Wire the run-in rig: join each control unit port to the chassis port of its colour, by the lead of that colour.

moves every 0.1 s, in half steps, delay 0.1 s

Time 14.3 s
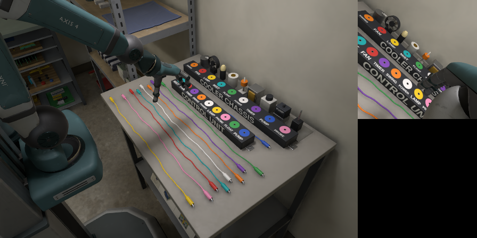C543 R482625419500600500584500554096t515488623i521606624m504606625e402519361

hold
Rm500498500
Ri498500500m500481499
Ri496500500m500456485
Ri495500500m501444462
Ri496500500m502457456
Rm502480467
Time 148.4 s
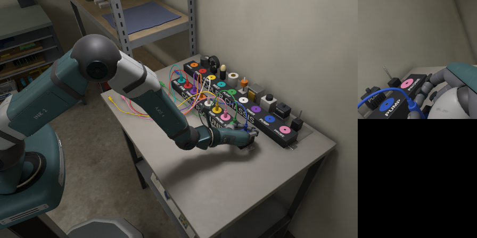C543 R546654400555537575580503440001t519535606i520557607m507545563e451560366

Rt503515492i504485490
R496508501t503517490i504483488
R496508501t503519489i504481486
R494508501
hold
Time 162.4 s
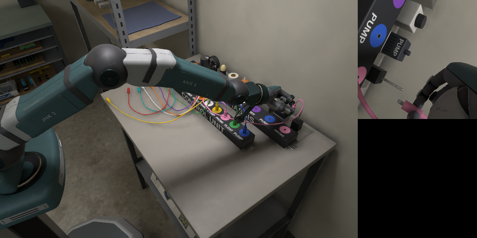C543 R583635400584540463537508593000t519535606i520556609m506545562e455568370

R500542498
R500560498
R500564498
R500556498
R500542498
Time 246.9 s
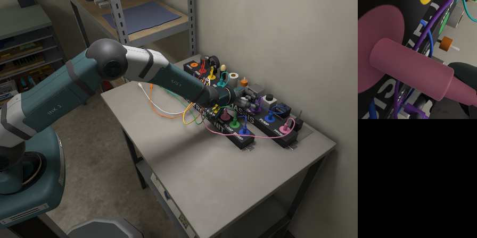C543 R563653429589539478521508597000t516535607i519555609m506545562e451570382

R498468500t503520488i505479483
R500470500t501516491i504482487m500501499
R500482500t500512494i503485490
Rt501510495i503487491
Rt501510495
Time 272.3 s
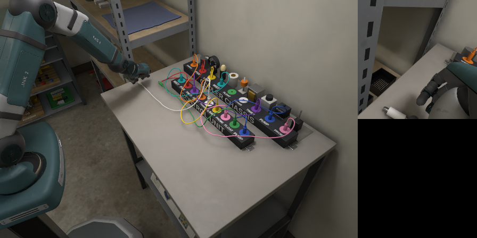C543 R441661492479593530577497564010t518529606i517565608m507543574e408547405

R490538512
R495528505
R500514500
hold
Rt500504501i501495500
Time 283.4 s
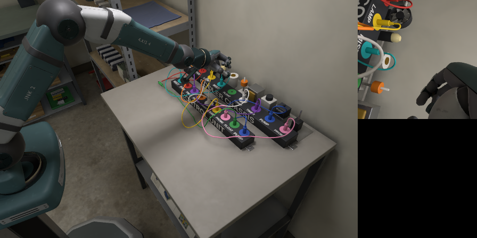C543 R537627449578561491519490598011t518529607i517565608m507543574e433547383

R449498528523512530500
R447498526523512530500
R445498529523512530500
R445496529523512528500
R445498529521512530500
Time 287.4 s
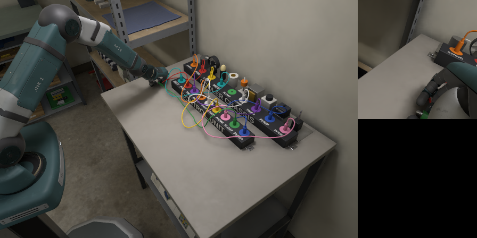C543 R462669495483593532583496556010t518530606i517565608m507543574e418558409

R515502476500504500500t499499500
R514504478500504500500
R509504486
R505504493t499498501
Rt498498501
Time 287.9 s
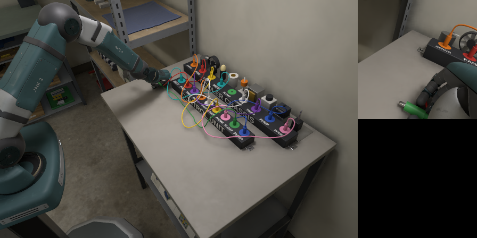C543 R465669490484593532585496553010t518530606i517565608m507543574e420556407

Rt499503501i501495500
hold
Ri500495500
Rt499503500i500495499
Ri500495500
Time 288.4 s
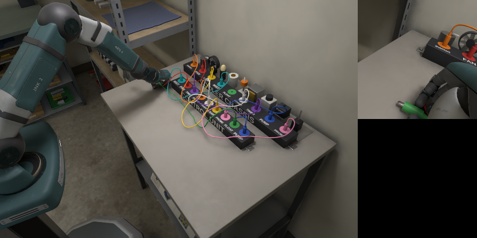C543 R465669490484593532585496553006t518532606i518561608m507543574e420556407

Rt500502500i501495500
Rt499498501i500499500
Rt500507497i502492495m500500499
Rt501516492i503485490m500500497
Rt502522488i504480486
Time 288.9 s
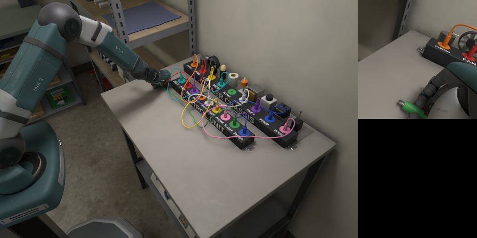C543 R466669490484593532585496553001t518534606i519556607m507543573e420556406

Rm500500497
Rm500500497
Rm500500497
Rm500500497
Rm500500497
R498500498
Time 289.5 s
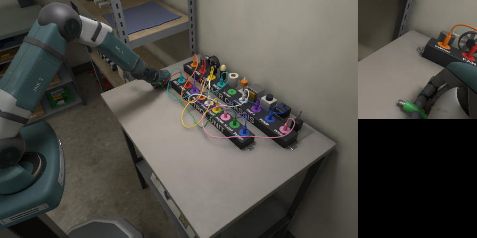C543 R466669490484593532585496553000t518536605i519556607m507543568e420556406

R497488495t502520488m500500497
R493470485500498498500
R480448474498490492500t502517490i503483489m500501497
R467436464495484487500t502513493i503486492
R460430460492478483500t502510495i502489494m500501498
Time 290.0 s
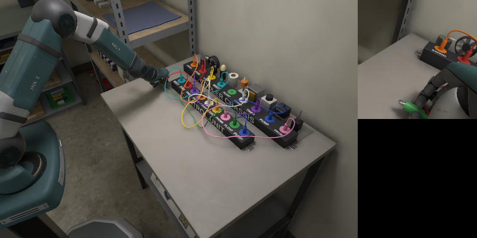C543 R464664486486594531583494555000t517536606i519556608m507544564e417551403

R460428460492476481500t502513493i503487492m500501499
R467426462491476477500t502515492i503485491
R476422468490474476500t502517490i504483489
R491422477490474474500t502519488i504481487
R503424485490476474500t503521487i505480485
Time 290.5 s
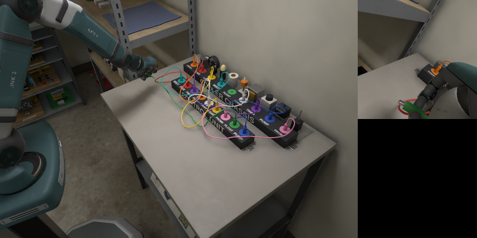C543 R456645476498597523568484572000t518535606i519556608m507545562e408535390

R514428489490476474500t503519488i505481487
R520430489488478472500t502515491i503484490
R532436489488478472500t502511494i503488493m500501499
R544446488487480470500t501510495i502490494
R565462487487484470500m499500500
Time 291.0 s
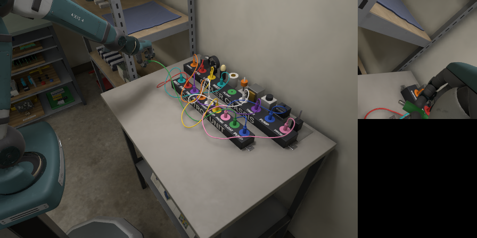C543 R460626472519597515546478586000t517535606i519556608m507545562e402528380

R585474485487486468500m500499501
R599488484485490471500t502512494i503488493
R605498483485492471500t502514492i503486491
R607502482486492472500t502517491i503484490
R607504482486492472500t503518489i504482488
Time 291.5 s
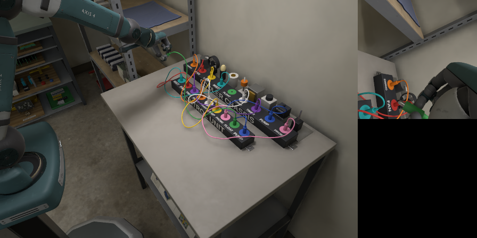C543 R483620469542590507529479593000t517535606i519556608m507545562e408530380

R607502482484492473500t503520488i504481487
R606502480484492473500t503521487i504480486
R606502480482492473500
R607502482482492473500
R607504482482492473500
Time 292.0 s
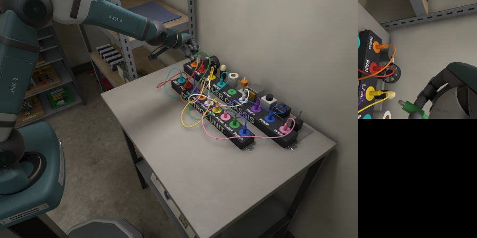C543 R511620464563578498518488598000t517535606i519555608m507545562e419537384

R607506482480492474500
R602512481480492474500
R593524483482492475500
R573544488485494481500
R555560490489496486500
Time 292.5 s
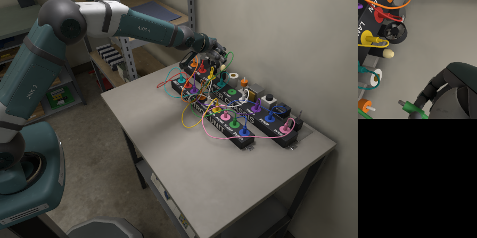C543 R538623460579561491510503599000t517535606i519555608m507545562e433549387

R535562492494498491500
R521552495497500495500t503518489i504483488
R510530498t502514492i503486491m500501499
Rt501510495i502489494
hold
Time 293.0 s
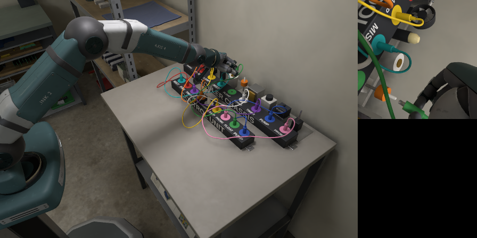C543 R547636458583555489508508599000t517535606i519555608m507545562e440560390

Rm500500501
hold
hold
hold
R500520500
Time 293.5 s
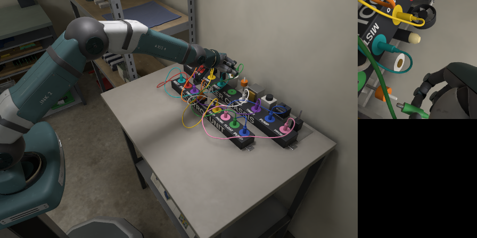C543 R547636458583555489508508599001t516535606i522555608m507546562e440560390

R502544502498500502500
R504564501499502504500
R505568503501502506500
R500560502
R500544502
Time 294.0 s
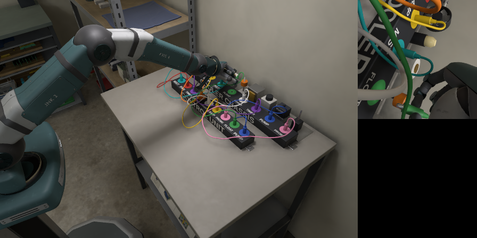C543 R548647458581557488509508599001t516535607i522555608m507546562e443567392

R498528500t503513493i499488492
R498516498t503516492i499486491
R493508497t504518490i501484489
R493506495t504519488i503482487
R492506494t505521487i504480486
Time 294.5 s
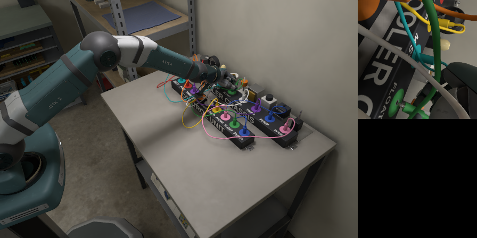C543 R548653459581557488509507599000t516535606i519555608m507546562e445570393

R492506494t505522486i505479485
R493504497
R491504498
R491506496
R490506494
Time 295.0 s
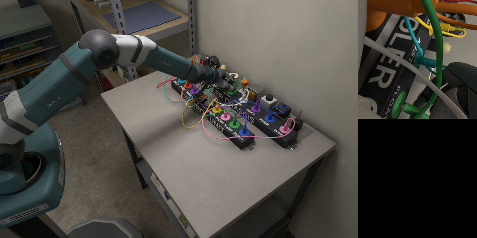C543 R546654458581557488509507599000t516535606i519555608m507546562e444569393

R490506492
R490508492
R492508492
Rt504522486i505478483
hold
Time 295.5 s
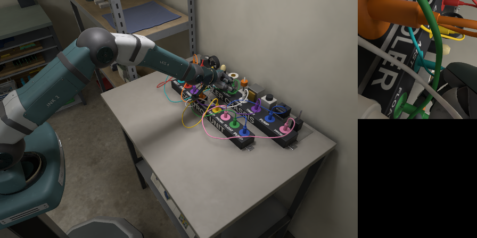C543 R545654457582557488509507599000t517536607i518556610m507546562e443567393

hold
R495510495
R493514495
R492518494
R492522494
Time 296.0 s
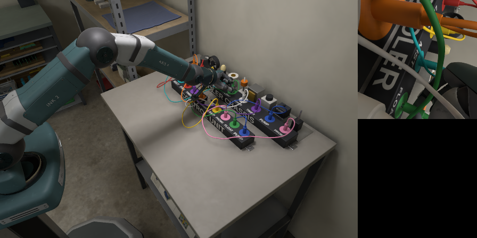C543 R545654457582557489509507599000t517536607i518556610m507546562e443568393

R494522493
R494522493
R495526495
R495528495
hold
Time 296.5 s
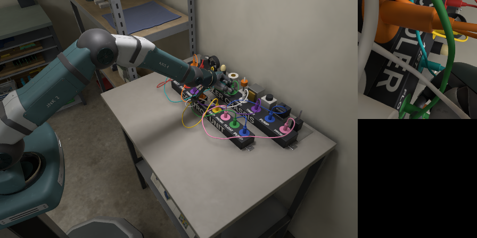C543 R544655457582556489509506599000t516537606i518557610m507546562e444568393

hold
hold
R497514497t504519488i505479484m500499501
R500504498t503509494i502489491m500499505
R500502498t502497499i500503496m500499507
Rt501492502i499508498m500497509
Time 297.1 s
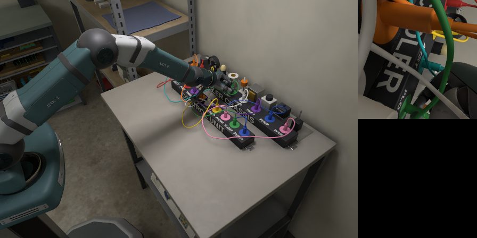C543 R544655457581557488509507599000t516536606i518557610m507545564e444568393

Rt501491503i499509499m500500504
Rt501493501i499508500m500500502
R500498500t500498499m499501503
R498494500i500503500
R490476502
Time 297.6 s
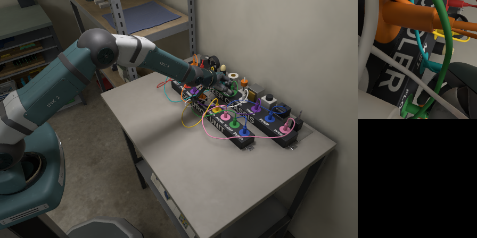C543 R544656456581557488509508599012t518528607i517566607m507544572e444568393

R484456504500498500500m500500501
R482430502i500500501
R484414500t499493500i498508500
R477408491505504505500t498485506i497521508
R467416479508508510500t497485509i498515508
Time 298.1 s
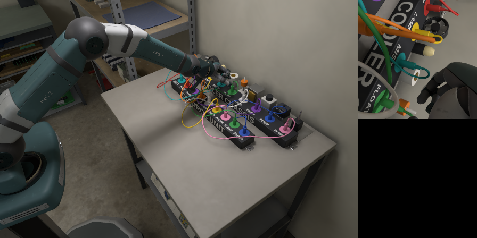C543 R541643457581557489508508599014t517527606i517569608m506544574e439559390

R453434465511512514500t498487508i499509507
R443452455514514515500
R433470448514514515500t500496501
R425484441514514515500
R422494438513514513500
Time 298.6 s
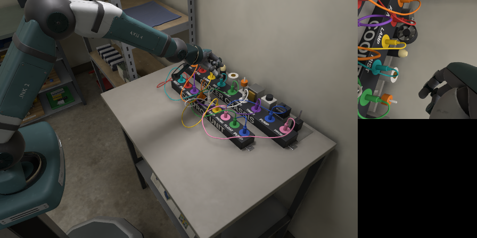C543 R528627448573567489517498599040t515510615i515584616m506544574e427541382

R422498438511512514500
R422500438511512512500
R424500437511512512500
R425500439511512512500
R430500442509512512500
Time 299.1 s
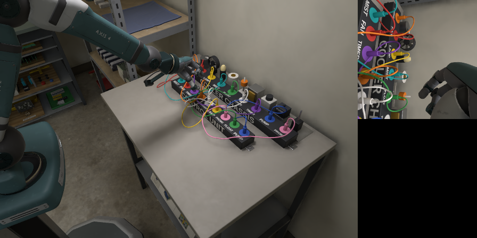C543 R507626432564576489528490595040t515509615i515584617m506544574e414529371

R440500452508510510500
R455500463506508507500
R475502479
R492500492500502502500
hold
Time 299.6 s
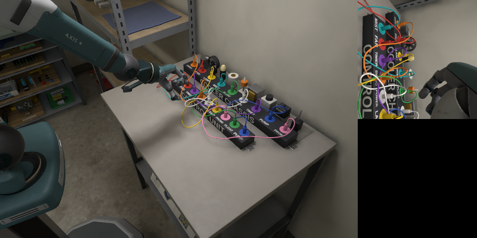C543 R492627422558581490536486592040t515509615i515584617m506544574e403524364

hold
hold
hold
hold
hold
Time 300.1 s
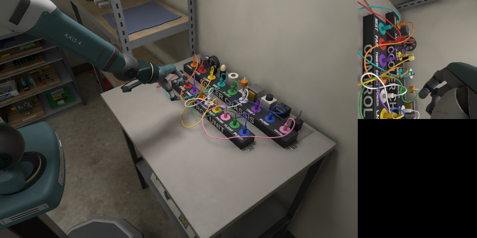C543 R492626421558581490537486592040t515509615i515584617m506544574e403523363

hold
hold
hold
hold
hold
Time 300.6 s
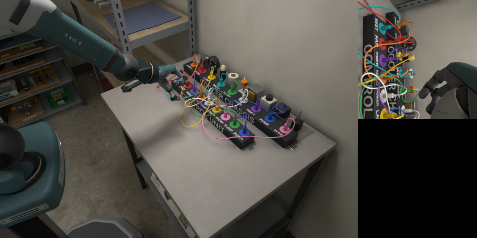C543 R492626421558581490537486592040t515509615i515584617m506544574e403523363

done
